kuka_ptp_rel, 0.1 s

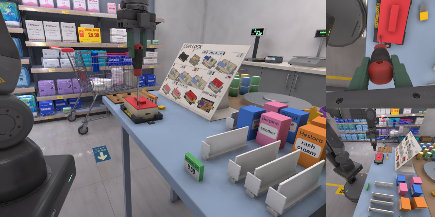R joints -40 8 86 1 86 98, 379 188 231, -1 1 -100, 85 53 0, 31. Torso joints 378. Base. Camera 370 -440 266, 14 93 -33, 99 -14 3

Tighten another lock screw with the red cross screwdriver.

PTP_REL {A1 0.01, A2 0.06, A3 -0.07, A4 0.01, A5 0.18, A6 -12.66}
GRIP(0.0)
